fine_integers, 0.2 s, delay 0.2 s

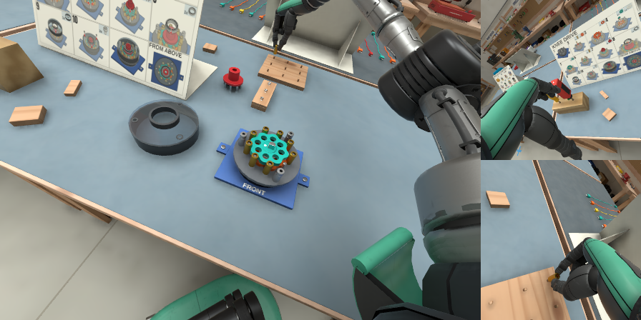R 756 -455 858, 0 0 -100, 100 4 0, 1, tips 15 34 125, 16 57 126, 6 44 68, -10 41 60, -21 40 54. L 530 256 1113, 17 -6 -98, -92 34 -18, 96, tips 15 12 123, 21 -106 124, 4 -106 125, -13 -107 122, -28 -104 102. Base. Head -26 35. Camera 235 -39 1084, 47 -36 -80, -41 -90 16
75582,-45470,85820,-21678,-22658,-14,109,1488,3404,12456,1620,5664,12605,643,4360,6765,-986,4090,6012,-2122,4037,5441,53034,25583,111332,-17332,24822,-2188,9600,1511,1202,12308,2107,-10569,12422,398,-10624,12529,-1253,-10687,12156,-2814,-10442,10219,0,0,0,-4563,6109

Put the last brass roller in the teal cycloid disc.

69885,-39574,87611,-18719,-25233,11,0,1517,3925,12313,1701,5121,12439,640,4355,6771,-996,4106,5993,-2093,3967,5464,52986,25593,111355,-17329,24818,-2195,9600,1505,1198,12309,2112,-10565,12424,395,-10619,12530,-1256,-10691,12154,-2815,-10437,10222,14,6,0,-4563,6109
